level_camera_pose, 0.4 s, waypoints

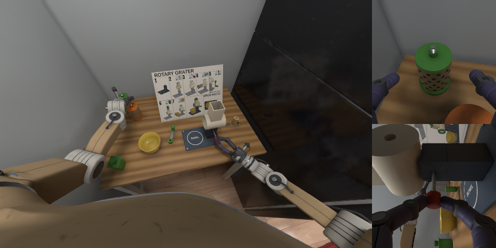R 163 565 303, -73 -2 68, -4 100 -2, 13, tips 0 -15 145, 0 14 145. L -393 540 566, -35 53 78, 91 0 41, 92, tips 0 55 146, 0 -54 147. Base. Camera 659, 0 82 58, 100 0 0
R541641326427498568496600498013t500500500i500500500 L402635392465553578591500541092t500500500i500500500 B500500500

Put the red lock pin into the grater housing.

R540641328427498568496600498000t500520490i500470484
